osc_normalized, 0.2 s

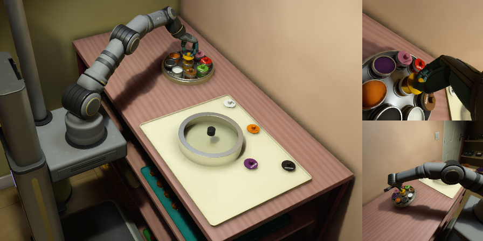R 627 236 88, 0 0 -100, 90 -44 0, 9, tips 13 26 105, 18 46 106, 3 48 105. Base. Camera -244 -1098 1141, 40 62 -67, 86 -50 5

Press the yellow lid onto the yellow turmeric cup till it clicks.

[0.009, 0.003, -0.069, 0.000, 0.000, 0.000, 1.00, 0.000, 0.000, 0.000, 0.000, 0.000, 0.000, 0.000, 0.000, 0.000, 0.000, 0.000, 0.000]
